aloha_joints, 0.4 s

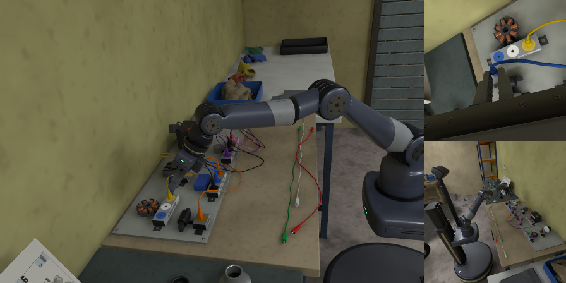R joints -29 59 23 -6 65 36, 732 345 135, 52 17 -84, -5 -97 -23, 12. Torso joints 392. Base. Camera 372 1089 684, 26 -85 -46, -96 -24 -11
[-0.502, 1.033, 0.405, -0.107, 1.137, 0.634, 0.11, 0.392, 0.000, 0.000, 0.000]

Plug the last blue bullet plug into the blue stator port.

[-0.513, 1.128, 0.359, -0.207, 1.012, 0.417, 0.00, 0.392, 0.000, 0.000, 0.000]
